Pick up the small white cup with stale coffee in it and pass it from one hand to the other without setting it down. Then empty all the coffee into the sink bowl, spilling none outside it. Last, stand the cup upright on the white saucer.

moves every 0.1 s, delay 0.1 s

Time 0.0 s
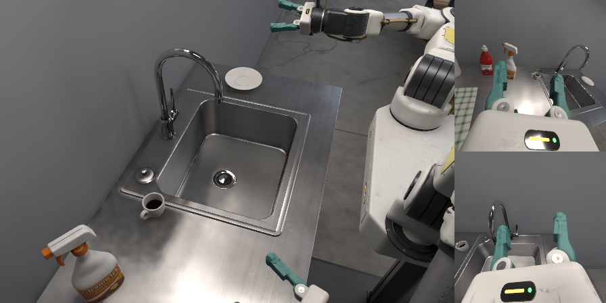C548 R533619480406507533529469591072e656630484 L511627301419507558558499581072e582567318

hold
R501499500 L499501502500500499500
L496503505499499498500
L491506512498498496500
L485511518496496494500
R500500500 L478516527495495490500
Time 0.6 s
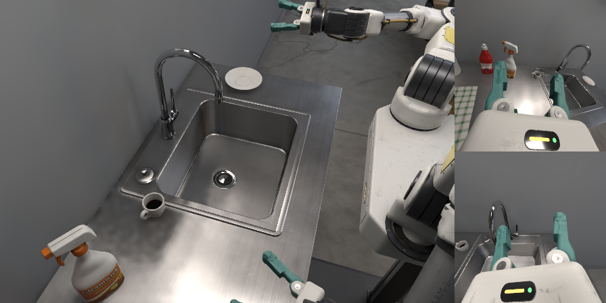C548 R533619480406507533529469590072e656630484 L509629303418510557557498582072e582567319

L472520533494494488500
L468523538493493485500
L467525541492492485500
L467525542492491484500
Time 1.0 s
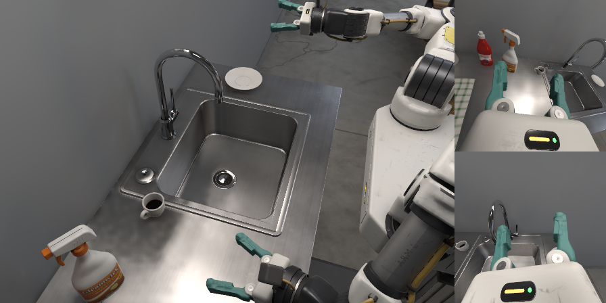C548 R533620480406507533529469590072e656630484 L497637317417528549550496587072e582565327

L467525542492491484500
L467525541492492484500
L467525541492492484500
L467525541492491484500
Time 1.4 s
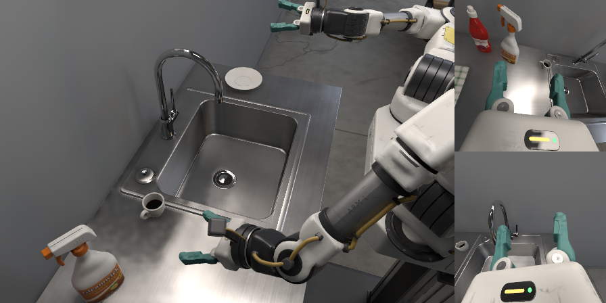C548 R533620480406507533529469590072e656630484 L486646330420547538541495591072e579566330

L467525541492491485500
L468525541493491485500
L470526541493489486500
L476526539495487489500
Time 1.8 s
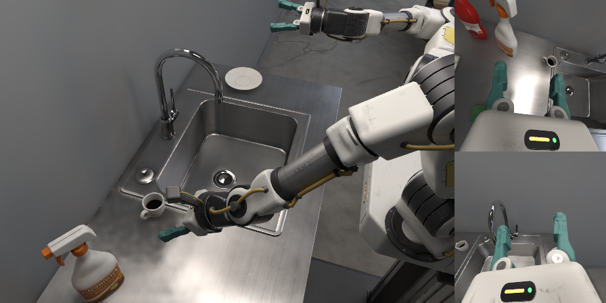C548 R533620480406507533529469591072e656630484 L471657348429567523528497596072e565571332

L484525537497487492500
L488523535498487494500
L491526537499483495500
L492530540499479497500e488528568
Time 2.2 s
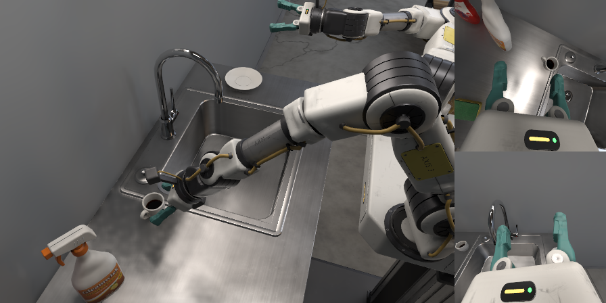C548 R533620480406507533529469591072e656630484 L465666360435575510514499599072e557575343

L493533544499477498500e491534570
L493534546499476499500e491540559
L494535545500476499500e488544545
L495536544500476499500e486549537
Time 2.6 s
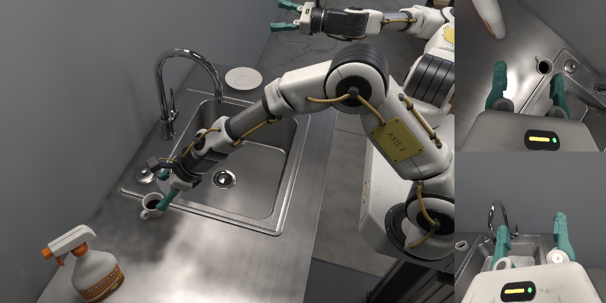C548 R533620480406507533529469591072e656630483 L462678376438578492486499599072e552587366

L494535538500478498500e485552528
L493534532501481498500
L492531523501485499500
L493526515501489500500
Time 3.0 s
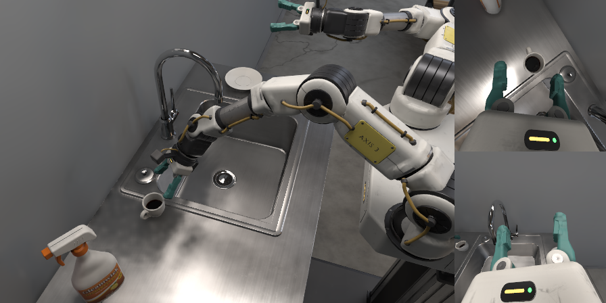C548 R533620480406507533529469591072e656630483 L459692391445579474458500591072e546606377

L494518506500493500500
L495511500
hold
hold
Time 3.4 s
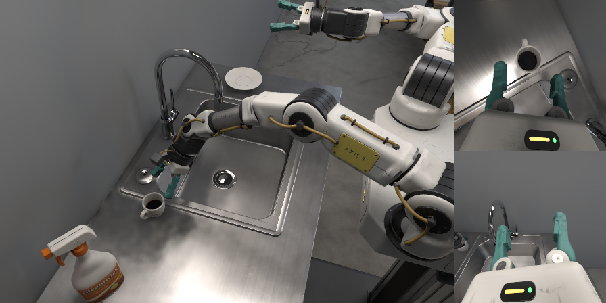C548 R533620480406507533529469591072e656630483 L456700395449580468448501586072e543619379

hold
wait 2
L501499498
L501499497
hold
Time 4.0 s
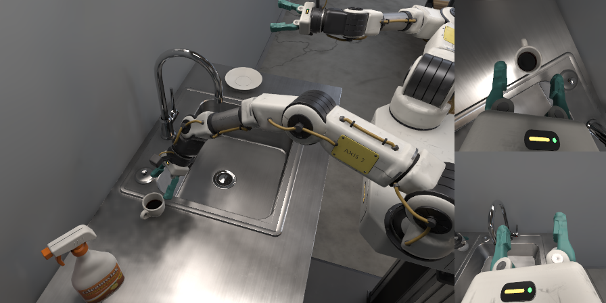C548 R533620480406507533529469591072e656630483 L456700395448580469449500586072e543619379

hold
hold
L500503498
L498507497
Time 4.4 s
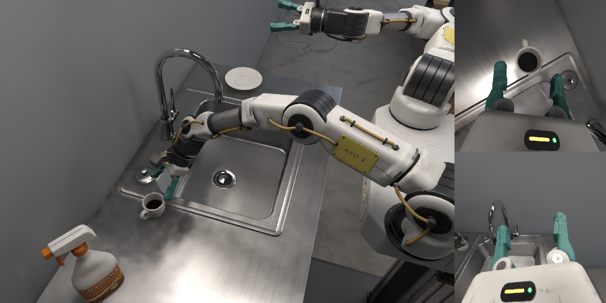C548 R533620480406507533529469591072e656630483 L456700395448580469449500586072e543619379

L495515495
L492520494501501500500
L491524492
L491523493
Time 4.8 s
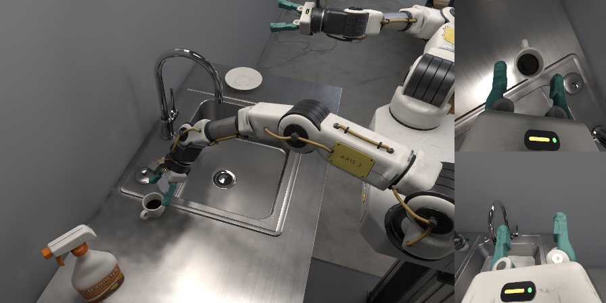C548 R533620480406507533529469591072e656630483 L454707393449580469449500586072e541625378

L492520493
L493515495500501501500
L495510495
L497505497
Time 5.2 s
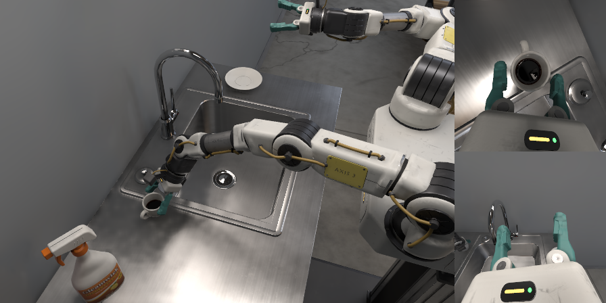C548 R533620480406507533529469591072e656630483 L450714391448580470450500586072e539635375

L499502498
hold
hold
L501499498500500500460
L501499498500500500460
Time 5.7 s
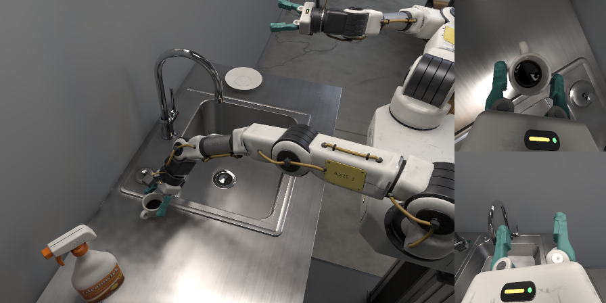C548 R533620480406507533529469591072e656630483 L450715391448580470450500586072e539638374

L501499498500500500460
hold
hold
L502499499500500500460
L502499499500500500490
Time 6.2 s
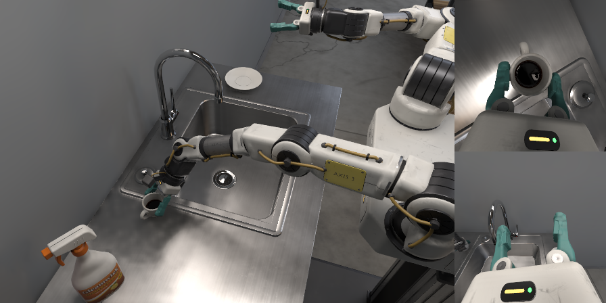C548 R533620480406507533529469591072e656630483 L450715391448580470450500586062e539638374

L501499499500500500490
L501499499501500500490
hold
hold
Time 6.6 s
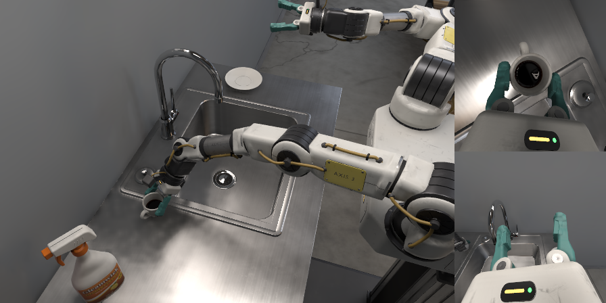C548 R533620480406507533529469591072e656630483 L450715391448580470450500586062e539638374

hold
hold
L501499498500500500500
hold
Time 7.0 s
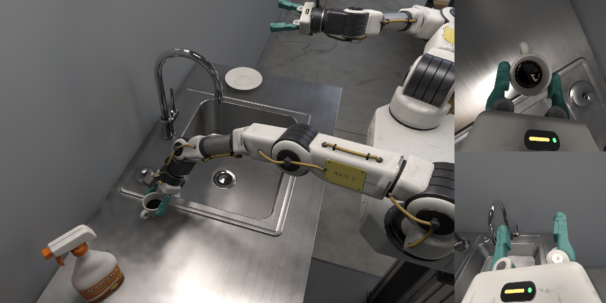C548 R533620480406507533529469591072e656630483 L450715391448580470450500586062e539638374

hold
L501497499
L501494499
L502487499500502500500
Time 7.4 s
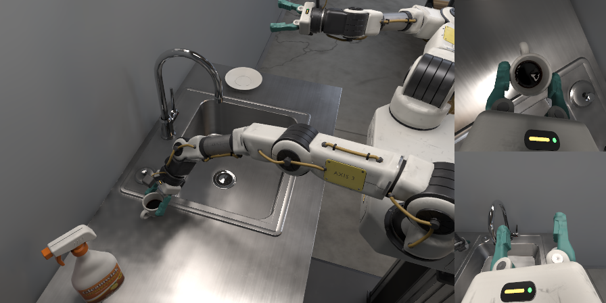C548 R533620480406507533529469591072e656630483 L450715391448580470450500586062e539638374

L504481500500506500500
L508476502500511500500
L513473505500517500500
L517475508500523500500
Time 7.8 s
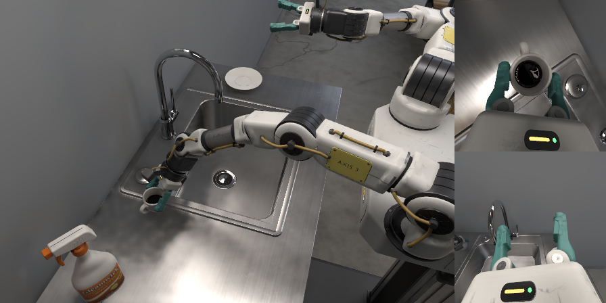C548 R533620480406507533529469591072e656630483 L451708392445580475458500591062e540628376

L521479511500528500500
L524486514500531500500
L525491516500532500500
L526495517500532499500
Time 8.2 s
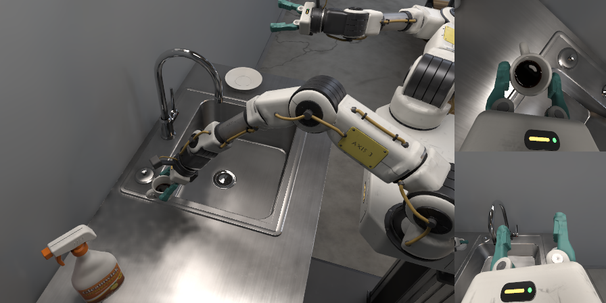C548 R533620480406507533529469591072e656630483 L460701398439579500499500600062e546607377

L526497517500533499500
R501502496500498499500 L526498517500533500500
R501507494500495498496 L527498516500533500500
R501516490499491497500 L528498515500533500500
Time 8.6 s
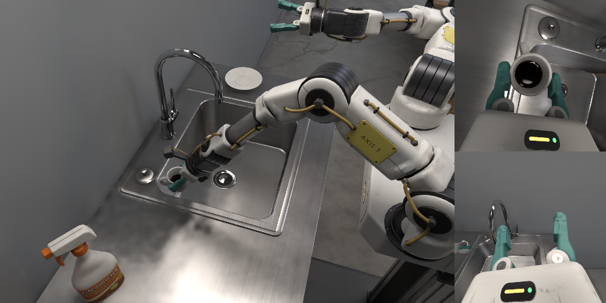C548 R533620479405508532528469591072e657630483 L468700404444580522536500593062e547601375

R501525485498487495491 L528498513500533500500
R501534480498482493500 L529499512500534500500e491492478
R501540476498478492494 L529499511500534500500e491495481
R501545474497475491500 L529499511501535499500
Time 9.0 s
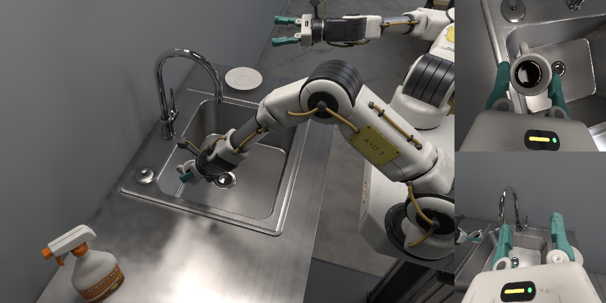C548 R533631474402515513508470595059e660629481 L479700410458580543572501569062e547597370

R501548473497474490495 L530499510501534499500
R502549473497474490500 L531498509500535499500
R503549473497474490495 L531499507500535500500
R503549473497474490500 L530499506500535500500
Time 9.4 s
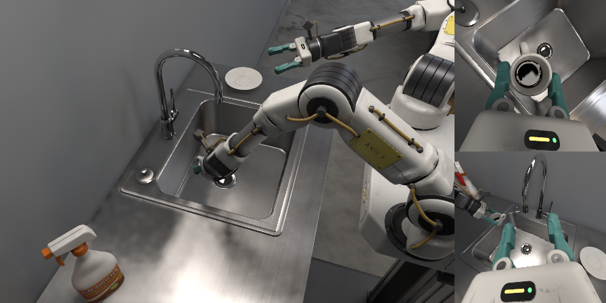C548 R534651463407527477470475592047e657614481 L492699415485580558597500525062e545596367

R503548473497473489494 L530499504500534500500
R503548473497473489500 L531499503500534500500
R504548474497474489495 L532499502500534500500
R504547473498475490500 L532499502500534500500
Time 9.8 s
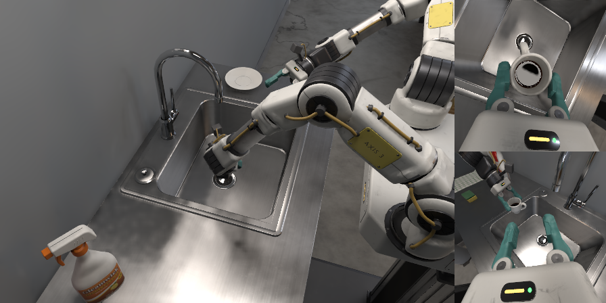C548 R535670454425537446438485577036e638606485 L504699416512580559598500481062e545597368

R504546473498475490496e446510511 L532499500500534500500
R501541472498477491500 L532500499500534500500
R499536472498480492500 L531500498500533500500
R496527474499485494500 L527499498500529500500
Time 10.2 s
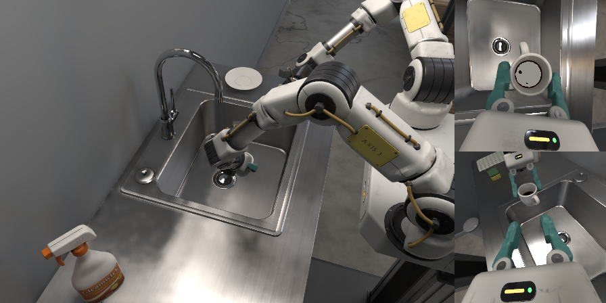C548 R535686444449542425416495555032e619611489 L516699417536580548581500441062e546598371

R496520477500489495500 L522499498501524500500
R496512483500493497500 L516500498501516500500
R497506489 L511500498500511500500
R498502494
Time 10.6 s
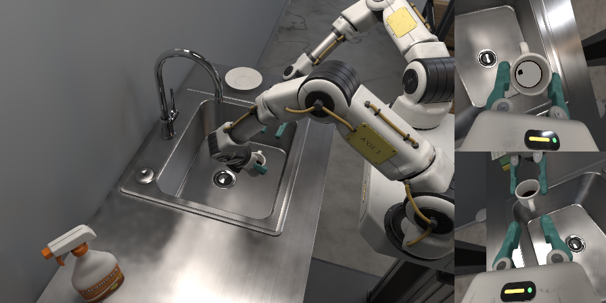C548 R533693438459544420411500545032e610614488 L523699416546580539565500424062e547599373

R500500497500500500500
hold
L500499499
hold
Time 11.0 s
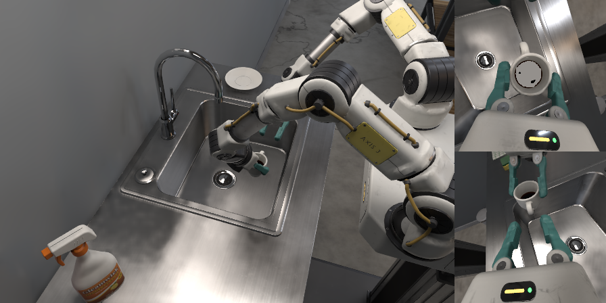C548 R533693437460543419411500545032e609615488 L523699416547580537562500422062e547599374

hold
hold
R501498498
hold
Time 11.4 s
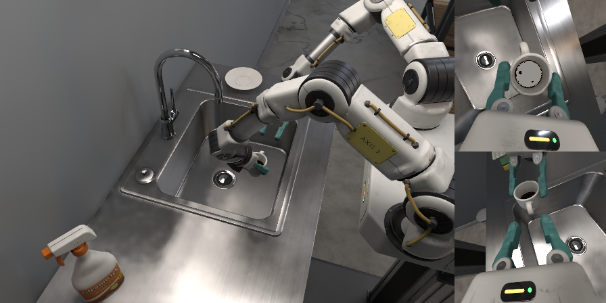C548 R533693437460543419411500545032e609614488 L523699416547580537562500422062e547599374

R501498498
hold
hold
R499501495
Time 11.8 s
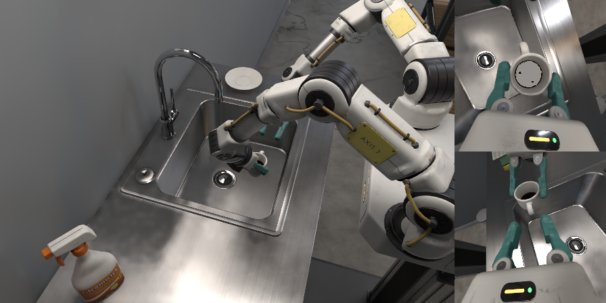C548 R533693437460543419411500545032e609614488 L523699416547580537562500422062e547599374

R497503491500499500495
R494507485
R492509481500499500500
R491511478500499500500
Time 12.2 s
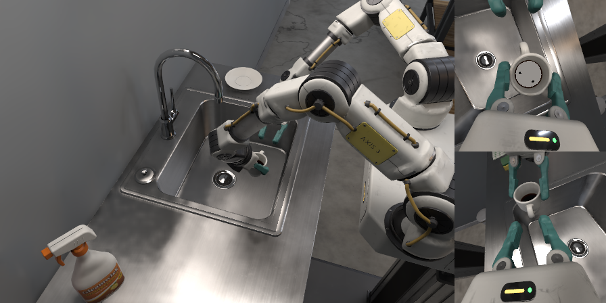C548 R531695432461543419410500544027e606617488 L523699416547580537562500422062e547599374

R491510478
R492509481
R494506484
R496504489
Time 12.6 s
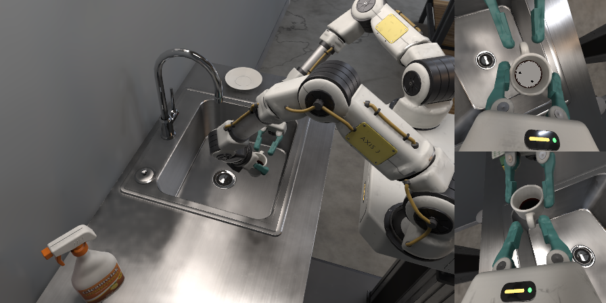C548 R528699426461543419410500543027e602621487 L523699416547580537562500422062e547599374

R498502493
hold
hold
hold
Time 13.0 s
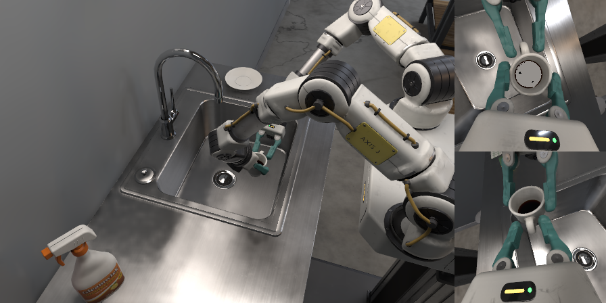C548 R527700424461543419410500543027e600623487 L523699416547580537562500422062e547599374

R501499498500500500473
hold
hold
hold
hold
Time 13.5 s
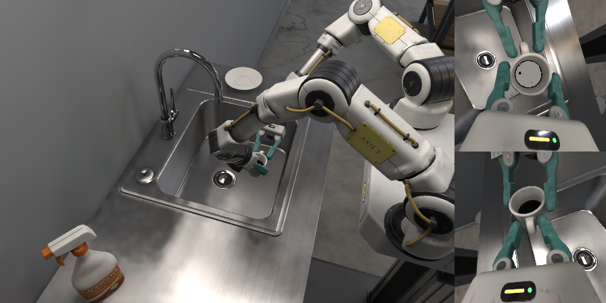C548 R527700424461543419410500543017e600623487 L523699416547580537562500422062e547599374

hold
hold
hold
hold
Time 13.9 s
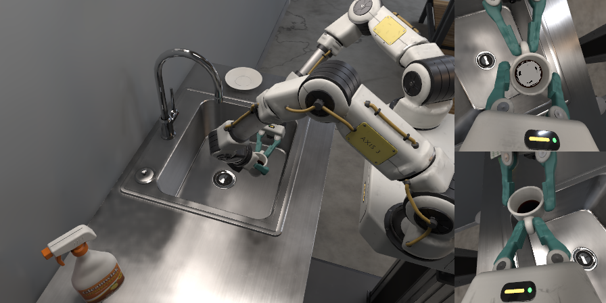C548 R527700424461543419410500544007e600623487 L523699416547580537562500422062e547599374

hold
L501499499500500500510
hold
hold
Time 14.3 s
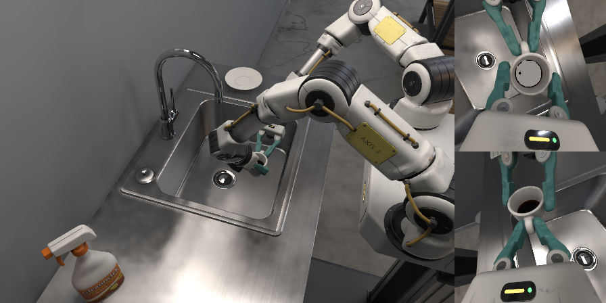C548 R527700424461543419410501544007e600623487 L523699416547580537562500422062e547599374

hold
hold
hold
L499498498
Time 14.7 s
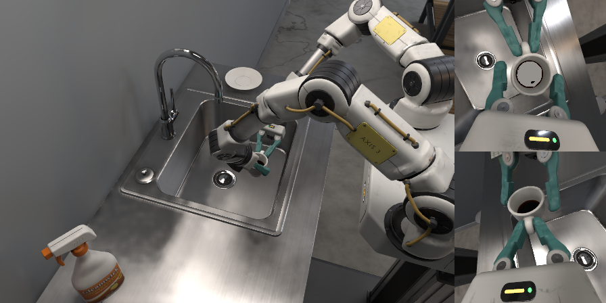C548 R527700424461543419410500543007e600623487 L523699416547580537562500422072e547599374

L498494496
L494489493
R500499500 L489484489500499500500
R499500501500502500500 L483481483500496500500
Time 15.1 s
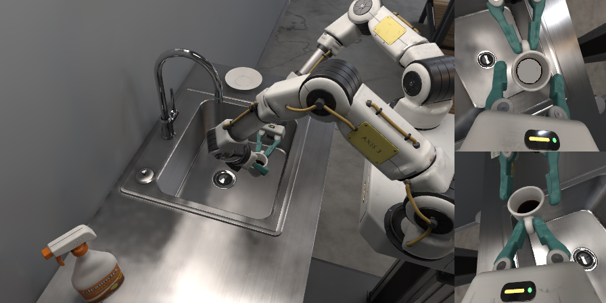C548 R527700424461543419410500543007e600623487 L521696415547580537563500422072e547598372

R498501503500505499500 L477481477500492500500
R497503506500510498500 L475486474500490500500
R495505510500513498500 L475491473501488500500
R493506513499516497500 L480496478501489500500
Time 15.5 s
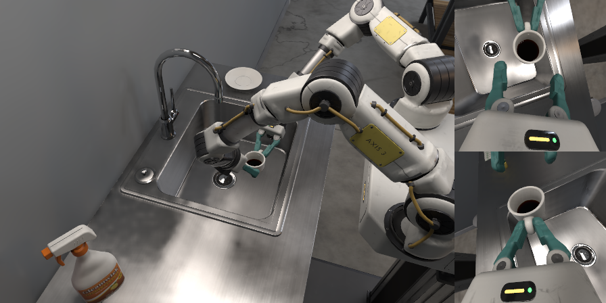C548 R526701426454544423415502553007e602624488 L512690406542580543572500430072e546595367

R491507516499519497500 L486498483500491500500
R491508517499521496500 L492499490
R491509517500521497500 L497500495500498500500
R491509517499521497500
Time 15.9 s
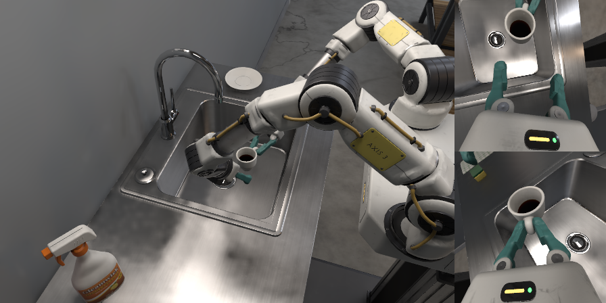C548 R522704432440546435429506570007e607629490 L508690401539580546577500436072e545595365

R491509518499521497500
R492508518499521496500 L501499499
R492508517500521496500
R492508516499521496500
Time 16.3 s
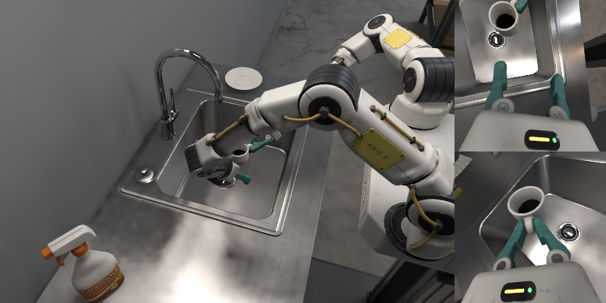C548 R518708439427549453451510587007e616639491 L508690401539580546577500436072e545595364

R493507515498520495500
R495506513496519492500
R496504509493517489500
R498502504489516486500
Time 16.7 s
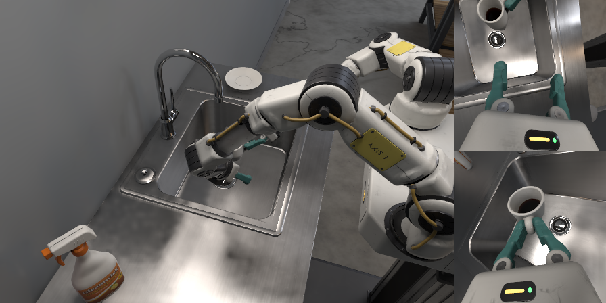C548 R516711445421554471476516596007e623652488 L508690401539580546577500436072e545595364

R500500501486515484500
R502499499482516483500
R502498498480518483500
R502498498478520483500e491496501
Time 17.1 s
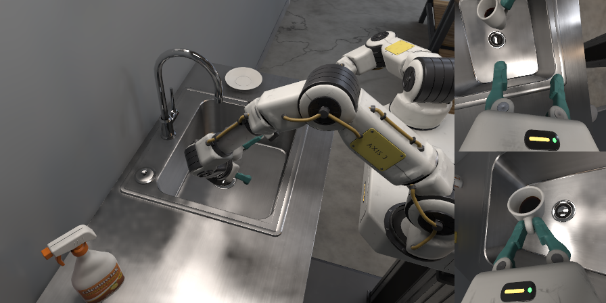C548 R515712446429565475502538593007e620651488 L508690401539580546577500436072e545595364

R502497498477521484500
R501497498476522486500
R501497497475523488500
R501497497474523490500
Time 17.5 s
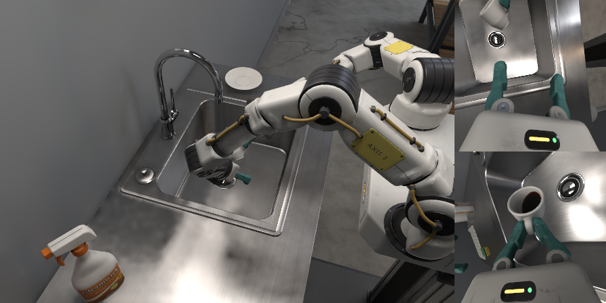C548 R516711445436572473536559572007e618651488 L508690401539580546577500436072e545595364

R501497498473523492500
R501496498472523494500
R501496497471521496500
R500495496470519498500
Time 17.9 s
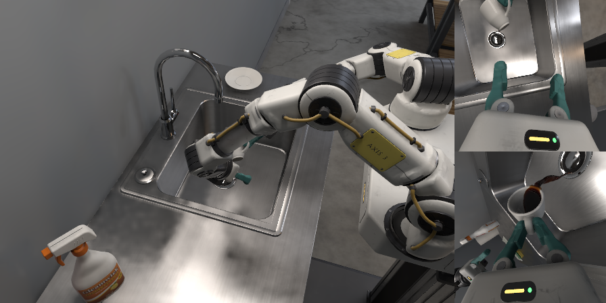C548 R516710445435568467560573533007e622658486 L508690401539580546577500436072e545595364

R500495497469517499500e517524486
R500495497468515501500 L501499499
R500495497468513502500
R500495497471510503500
